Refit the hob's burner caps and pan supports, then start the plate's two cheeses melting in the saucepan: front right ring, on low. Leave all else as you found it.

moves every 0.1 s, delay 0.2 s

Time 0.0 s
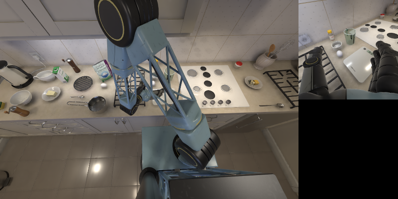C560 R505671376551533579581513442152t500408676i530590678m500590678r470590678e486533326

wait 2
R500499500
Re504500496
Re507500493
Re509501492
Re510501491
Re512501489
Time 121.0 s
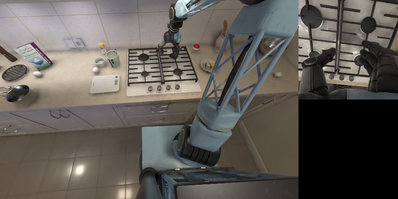C560 R529639433494598520598502519079t500448676i530551678m500551679r470551678e559512322

R438498478507488504500t500487500i500511500m500511500r500511500
R438498478507488505500t500487500i500511500m500511500r500511500e492495490
R439499478507488505500t500488500i500512500m500512500r500512500
R439499478507488505500t500487499i500512499m500512499r500512499
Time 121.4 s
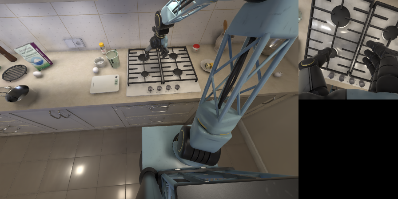C560 R507639425486595527594504534104t500436676i530563678m500563679r470563678e555509317

R438499478507488505500t500488499i500512499m500512499r500512499
R438499478507488505500t500487500i500511500m500511500r500511500
R439498478507488505500t500487500i500508501m500511500r500511500
R439499478507488505500t500489500i500509500m500509500r500509500
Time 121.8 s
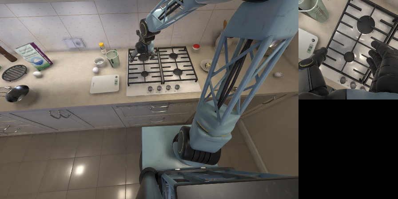C560 R481639416475591533586505550132t500422676i530577678m500577678r470577678e550508314

R439499478507488505500i500506500
R439499479507489505500e482503504
R440499479507490505500e480503504
R443500480506491504500
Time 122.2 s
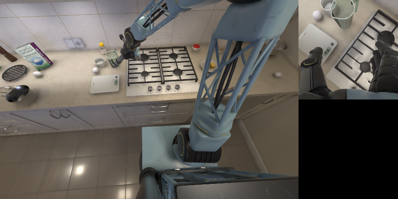C560 R456638407464586537576504564152t500408676i530589678m500590678r470590678e543508313

R448500482505492504500
R452500483504493504500
R455499484504494504500
R456500484503495503500
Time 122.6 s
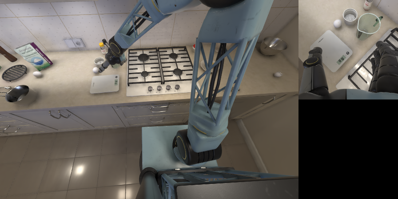C560 R430638398454580539566502575152t500407676i530590678m500590678r470590678e530509314

R456500484503495503500
R457500486503496503500
R459500486503497503500
R458500485503497503500
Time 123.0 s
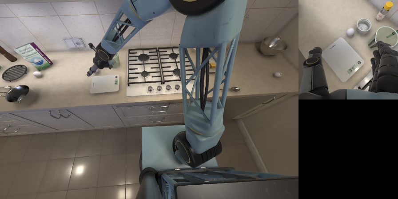C560 R413638392448577538561502579152t500407676i530590678m500590678r470590678e522511313

R458501485502497502500
R457501485502497502500
R455500485502498503500
R452501483502498503500
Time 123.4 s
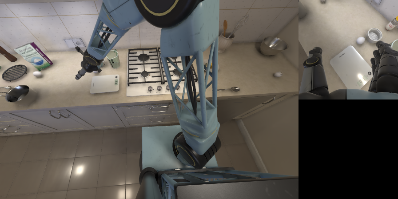C560 R393638385443573538556501583152t500407676i530590678m500590678r470590678e506514309

R448501482502498503500
R444501481502498503500
R440501479502497503500
R439502478502497503500
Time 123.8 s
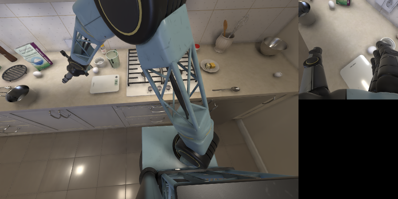C560 R373638378439570538554501584152t500407676i530590678m500590678r470590678e491519304

R439502479502498504500
R438501479503498504500
R438501479503497504500
R438501479502497504500
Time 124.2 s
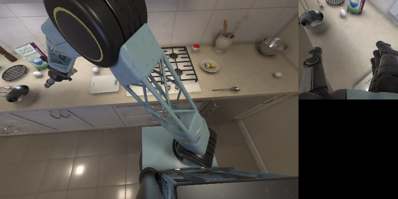C560 R351639371436567537551501586152t500407676i530590678m500590678r470590678e478526300

R439502479502498504500e464530489
R439502479502498504500e464532489
R436501479503497504500e463537490
R434502479503497504500e464540490
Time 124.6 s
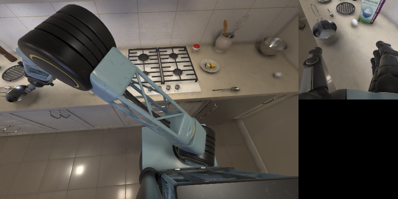C560 R326639362432564536547501588152t500407676i530590678m500590678r470590678e464536295

R440503481502498504500
R448506482501498504500
R456511486
R469513491501499502500
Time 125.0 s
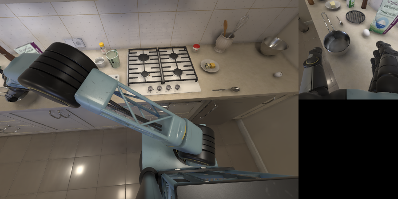C560 R296640352427559535544500590152t500407676i530590678m500590678r470590678e446557291

R480510494
R491505498
hold
hold
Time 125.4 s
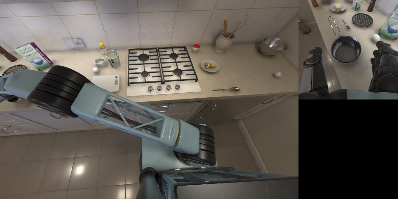C560 R285645348426558534542500591152t500407676i530590678m500590678r470590678e441566291

hold
hold
hold
R501500501
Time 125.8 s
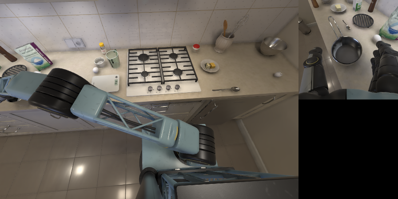C560 R284645348426557535542500591152t500407676i530590678m500590678r470590678e440567290

hold
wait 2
R493508502
R486518504
R482529506500501500500
